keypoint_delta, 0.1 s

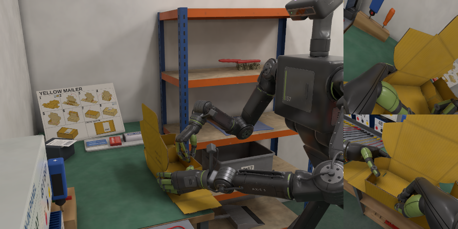R 57 497 1129, 11 95 -29, -90 -3 -43, 0, tips 15 38 125, 21 52 126, 4 52 124, -12 50 122, -28 49 109. L 1 489 1002, -27 24 93, 95 -10 31, 96, tips 16 13 122, 21 -107 124, 4 -108 125, -13 -109 121, -28 -106 101. Base. Camera 556, -1 27 96, 100 3 0

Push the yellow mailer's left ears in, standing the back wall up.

R500501500500499500500499500t500500499i500504500m500501500r500501500l500502500 L499501501502501499501501501t498500500i500502501m500500500r500500500l500500500 B500500500
